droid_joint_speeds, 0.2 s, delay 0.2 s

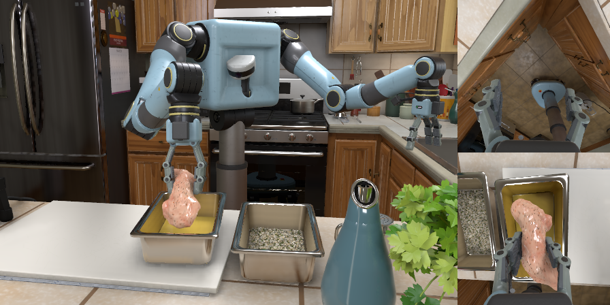R joints 33 36 83 28 -106 34, 527 -513 128, 16 -11 -98, -66 -75 -2, 41. L joints 53 0 62 0 -115 0, 614 241 141, 0 0 -100, 0 -100 0, 104. Torso joints 568. Camera 1259 -935 386, -79 58 -21, 59 81 0

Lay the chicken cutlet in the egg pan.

[-0.11, -0.06, -0.09, -0.07, 0.22, 0.00, 0.62, 0.00, 0.00, 0.00, 0.00, 0.00, 0.00, 0.00, 0.000]
